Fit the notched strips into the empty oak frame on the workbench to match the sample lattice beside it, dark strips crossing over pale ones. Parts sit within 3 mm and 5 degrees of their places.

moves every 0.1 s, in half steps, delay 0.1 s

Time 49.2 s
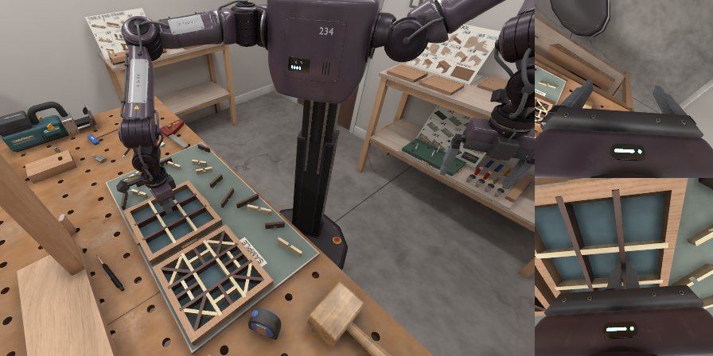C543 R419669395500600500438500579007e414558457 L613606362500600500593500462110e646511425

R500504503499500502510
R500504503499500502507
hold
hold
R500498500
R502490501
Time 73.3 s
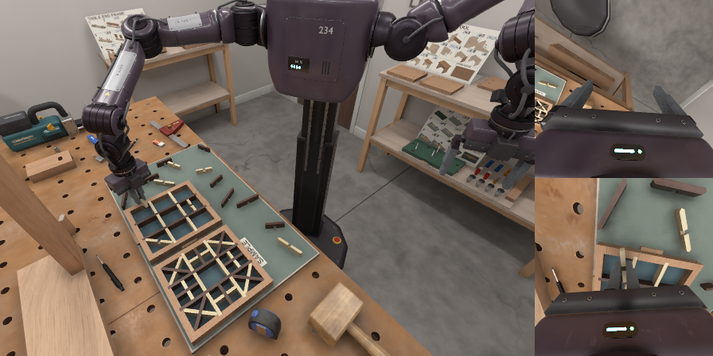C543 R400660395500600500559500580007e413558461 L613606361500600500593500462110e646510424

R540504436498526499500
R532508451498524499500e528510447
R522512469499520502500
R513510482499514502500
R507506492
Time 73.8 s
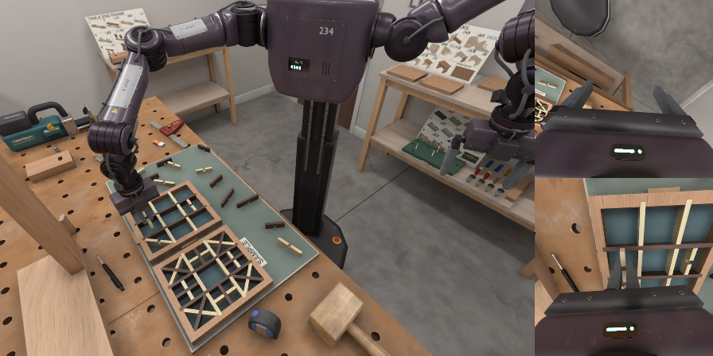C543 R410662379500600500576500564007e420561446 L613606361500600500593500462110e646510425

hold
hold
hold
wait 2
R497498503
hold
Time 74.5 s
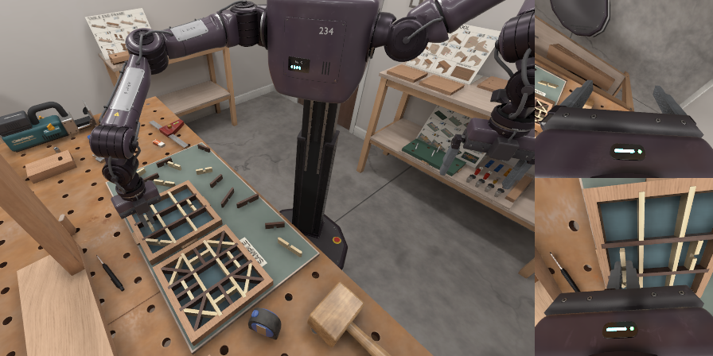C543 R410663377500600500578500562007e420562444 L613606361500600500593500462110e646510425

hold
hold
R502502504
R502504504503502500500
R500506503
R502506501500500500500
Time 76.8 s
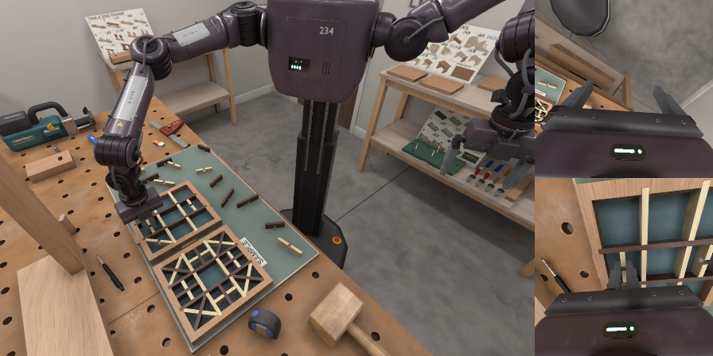C543 R410669377500600500579499562007e422566442 L613606362500600500593500462110e646510425

hold
R500502503
hold
R502494504
R502480504
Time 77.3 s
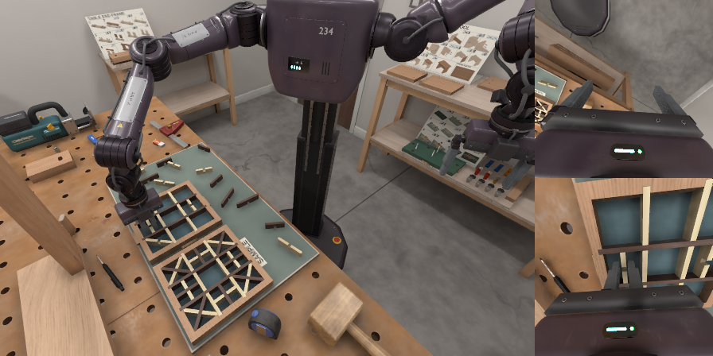C543 R410670377500600501579499562014e422566442 L613606361500600500593500462110e646510425

R500468506500498500500
R500468518500490500500
R497476537500482500506
R495484557500476500500
R494488574500472500500
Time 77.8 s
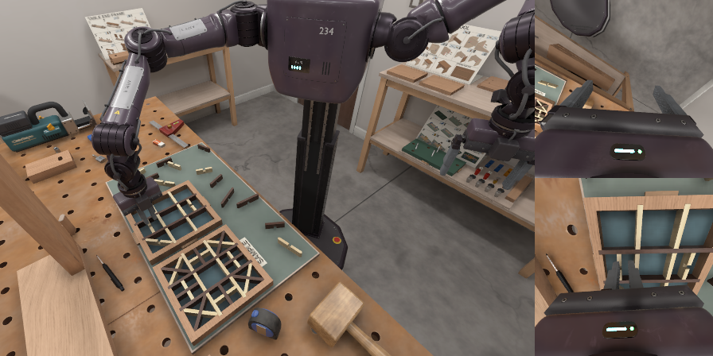C543 R410663383500600501572500569014e419562447 L613606361500600500593500462110e646510425

R493494584500472500500
R492498591498472499500e472484574
R492500594500472500500
R495498591500472500500
R493500590500472500500
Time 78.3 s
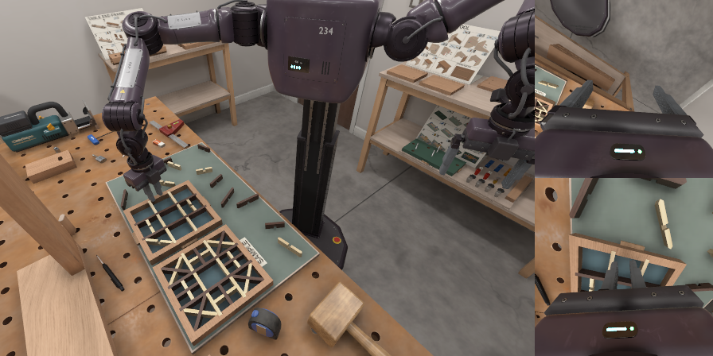C543 R408662406499600500551500586020e411557469 L613606362500600500593500462110e646510425

R495502585501472498500
R495504573501472498500
R495510557500474500500
R497512540500478500500
R500512524500484500500
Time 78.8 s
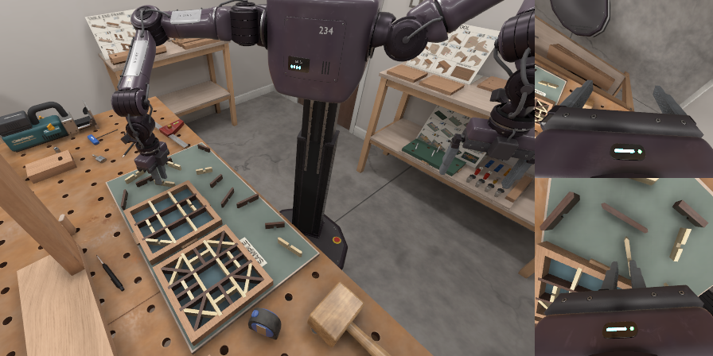C543 R406664426500600500527500596020e410557489 L613606362500600500593500462110e646510425

R501506511
hold
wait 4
R502500501
hold
hold
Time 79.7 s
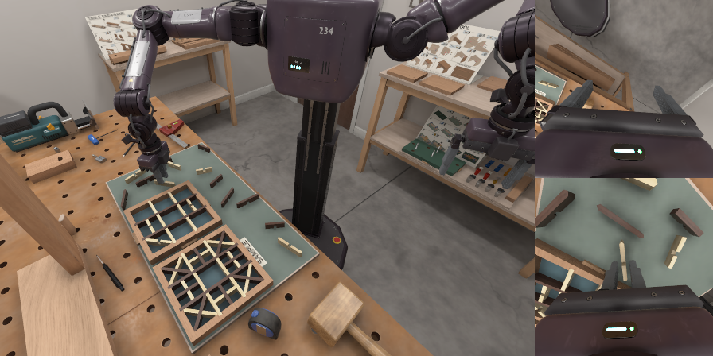C543 R406665428500600500522500597020e410558491 L613606362500600500593500462110e646510425

R502498501
hold
R502504501
R502512501
R502518501
R502520501
R500516503
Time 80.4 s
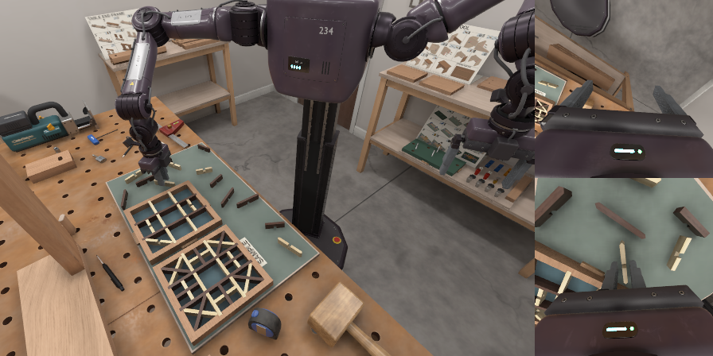C543 R406669427500600500522500597020e410558490 L613606362500600500593500462110e646510425

hold
hold
R503498503500500500480
hold
R502498501
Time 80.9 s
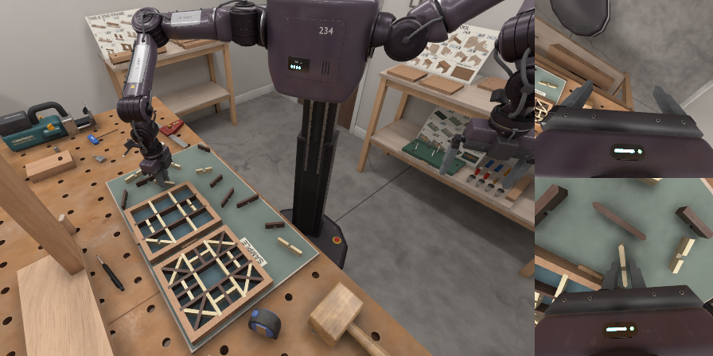C543 R406670428500600500522500597020e410559489 L613606362500600500593500462110e646510425

hold
hold
hold
R502496501
R502488501
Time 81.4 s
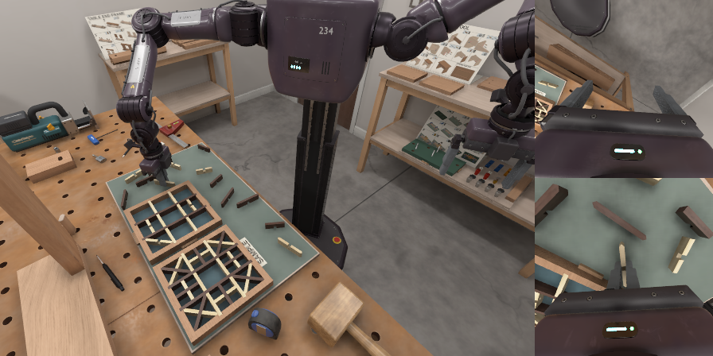C543 R406670428500600500522500597007e410559489 L613606362500600500593500462110e646510425

R502478501
R500468503
R503464500
R518470489500496500500
R534478476500494500500e496490478
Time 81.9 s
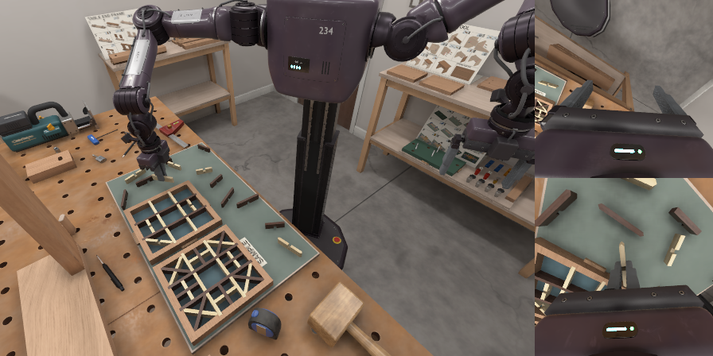C543 R407663427500600500522500598007e410558492 L613606362500600500593500462110e646510425

R553484461500492500500e496490456
R567492450500492500500e497494442
R565500450500492500500e499496438
R554508459498492499500
R539512473498494499500
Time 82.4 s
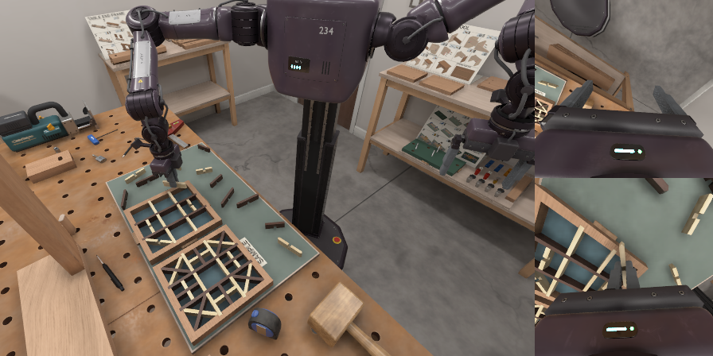C543 R422661415500600500514500599007e409556480 L613606361500600500593500462110e646510424

R525512487500496500500
R512506495
hold
hold
hold
hold
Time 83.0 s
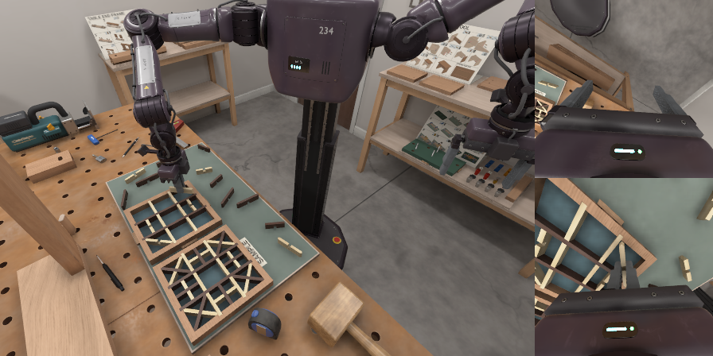C543 R427663412500600500512500599007e410557474 L613606361500600500593500462110e646510425

hold
R499500502
hold
R499498502
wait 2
R500500503
R502502504
R502504504
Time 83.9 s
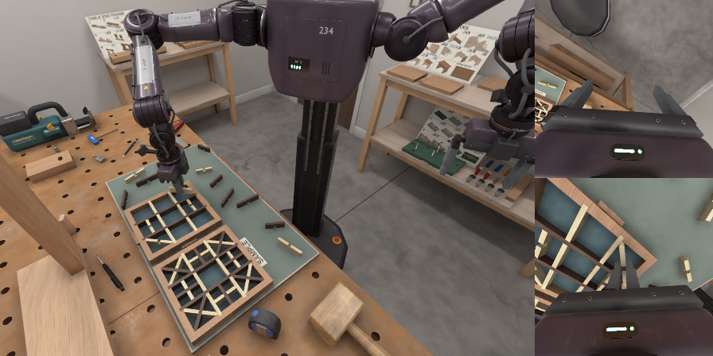C543 R426663412500600500512500599007e410557474 L613606361500600500593500462110e646510425

R502506501
R502506501
R500506503
R500504503
hold
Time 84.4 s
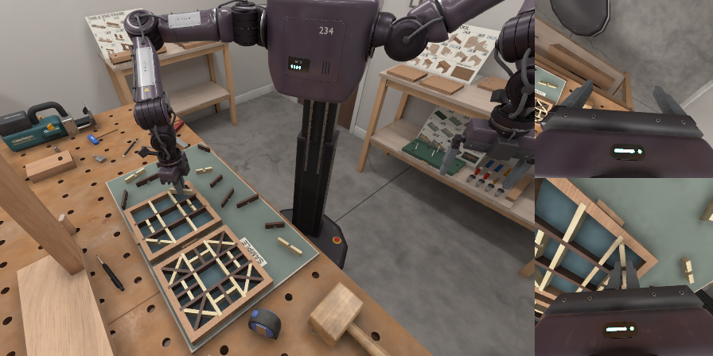C543 R426665412500600500512500599007e410557473 L613606361500600500593500462110e646510425

hold
R500504503
R502512501
R502514501
R499514502
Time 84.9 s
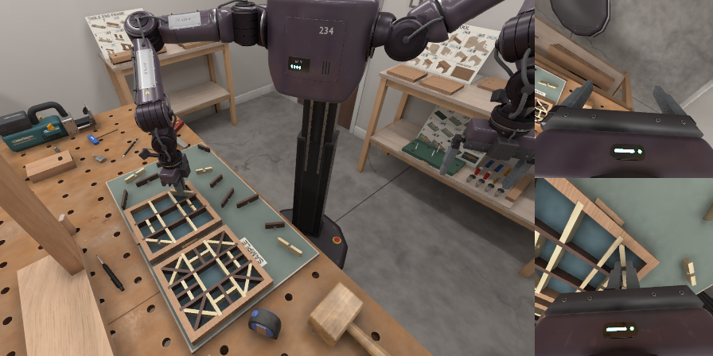C543 R427667412500600500512500599007e410558473 L613606362500600500593500462110e646510425

R500512503
R500508503
hold
hold
hold
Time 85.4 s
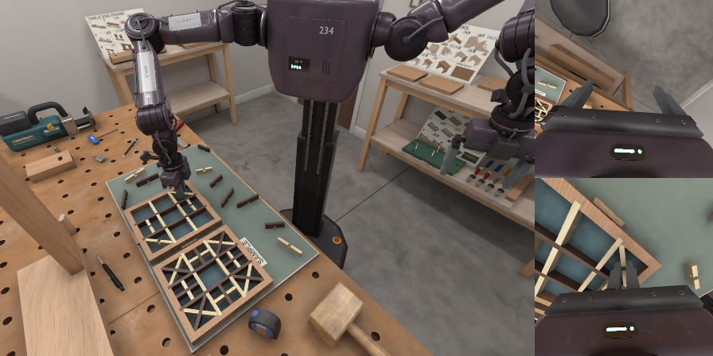C543 R426669412500600500512500599007e410559472 L613606362500600500593500462110e646510425

R502502501500500500510
R502502501500500500507
hold
hold
R499498502
R499482502
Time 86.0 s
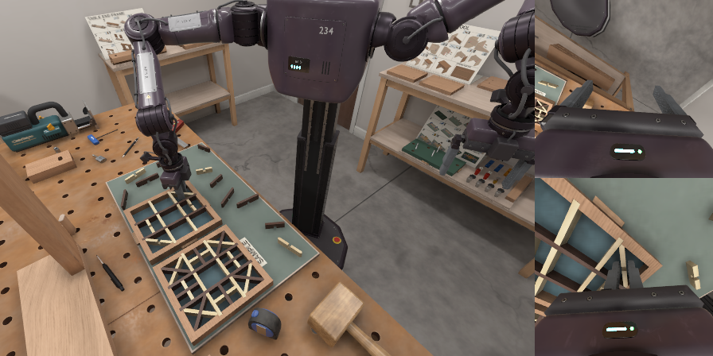C543 R427670412500600500512499599014e410559472 L613606361500600500593500462110e646510424

R502468504500498500500
R509468521500492500500
R516476540500484500506
R522484559500480500500
R529490576500478500500
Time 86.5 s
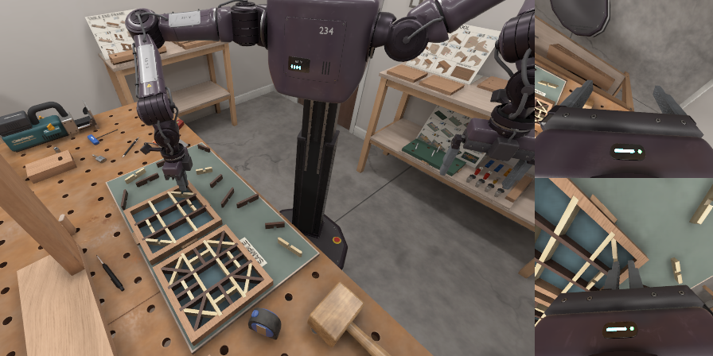C543 R429663417500600500503500600014e410557478 L613606361500600500593500462110e646510425

R534494588500476500500
R536498590500476500500
R531506577500476500500
R524512561500478500500
R516514543500482500500
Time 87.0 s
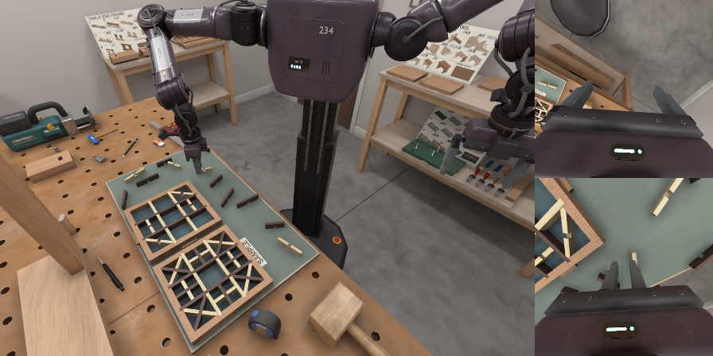C543 R437663439500600500481500598020e411558497 L613606362500600500593500462110e646510424

R509512526500488500500
R505506512500494500500
hold
hold
R502510504
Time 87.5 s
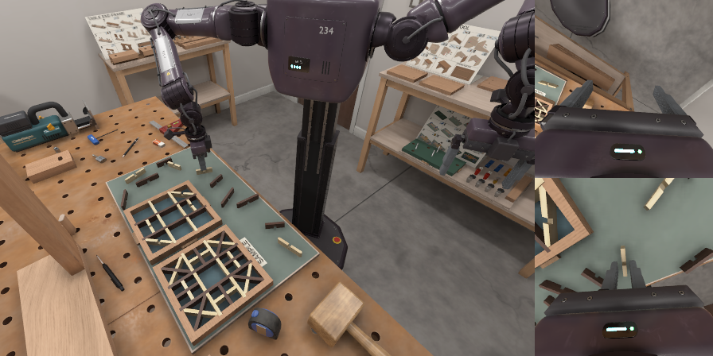C543 R439665444500600500473500596020e412559503 L613606361500600500593500462110e646510424

R502520504
R500524503
R499520502
R500510500
R502502501
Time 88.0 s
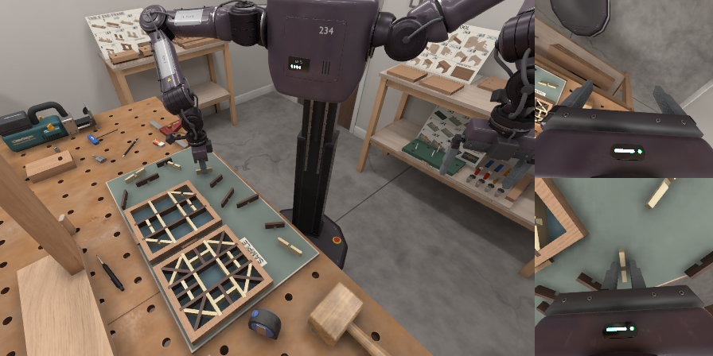C543 R439670444500600500473500596020e411560500 L613606361500600500593500462110e646510424

hold
R500498503498498499480
hold
R502498501500500500500
hold
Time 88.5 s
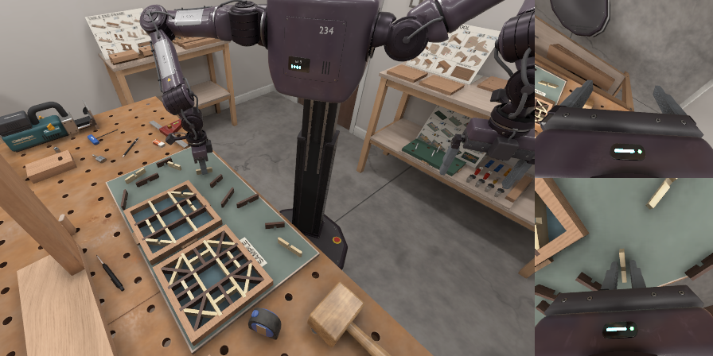C543 R439670444500600500473500596018e412560501 L613606362500600500593500462110e646510424

hold
hold
R500498503
R500488503
R500478503
R502468501
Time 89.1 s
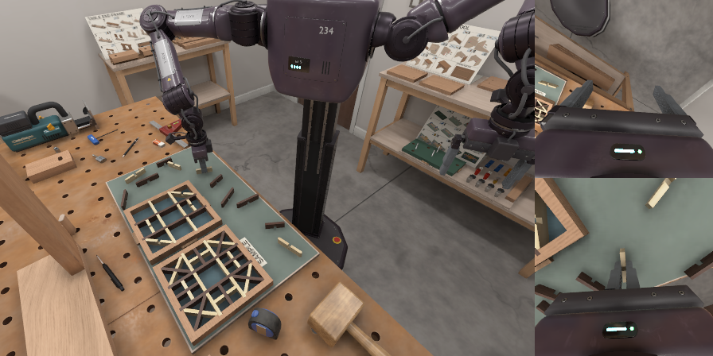C543 R439669444500600500473500596007e412559502 L613606362500600500593500462110e646510424

R500464500
R492470488500494500500
R481478473500490500500
R473486455500486500500
R465492440500484500500
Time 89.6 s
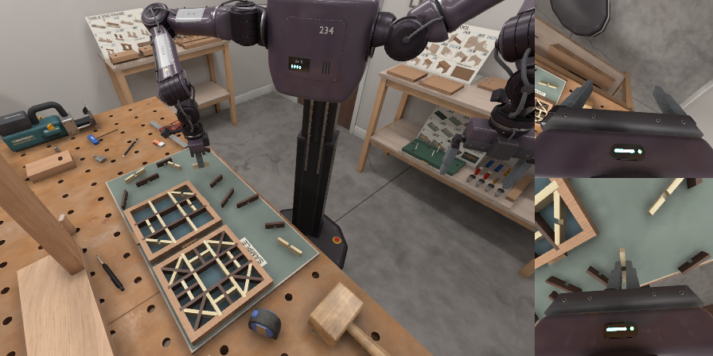C543 R437661441500600500469500595007e412559502 L613606362500600500593500462110e646510424

R456496432500484500500
R452498427500484500500
R454498425499484502500e493492425
R455498427499484502500e498488426
R455496427499484502500
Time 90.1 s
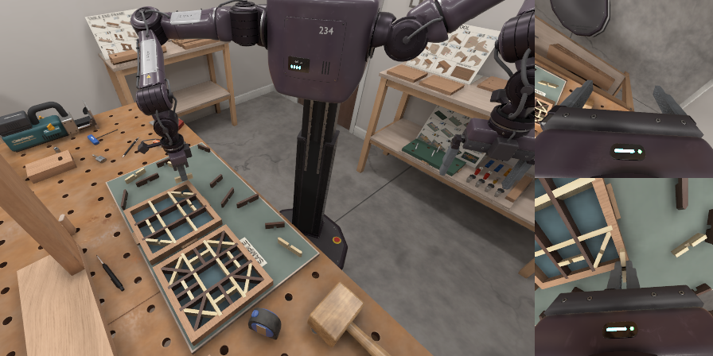C543 R425661422501600500455500589007e409557486 L613606361500600500593500462110e646510424

R458498432500484500500
R463504442500482500500
R470510455499484502500
R481512470499488502500
R489512482499492502500
